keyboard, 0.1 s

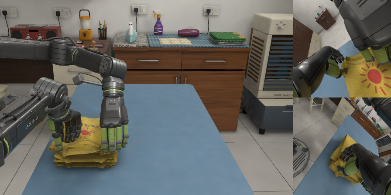R -238 445 747, -1 100 2, -3 -2 100, 26, tips 14 26 124, 21 67 125, 4 67 125, -12 66 121, -27 68 109. L -102 447 742, 0 100 0, -8 0 100, 25, tips 15 -26 124, 21 -66 125, 4 -66 125, -12 -67 121, -28 -68 109. Base. Camera 517, 1 37 93, 100 -2 0

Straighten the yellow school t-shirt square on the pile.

R> s1 z7 thumb 1 -2 0 index 0 1 0 middle 0 1 0 ring 0 2 0 little 0 1 0 L> s1 z8 thumb 0 1 0 middle 0 -1 0 ring 0 -1 0 little 0 -1 0
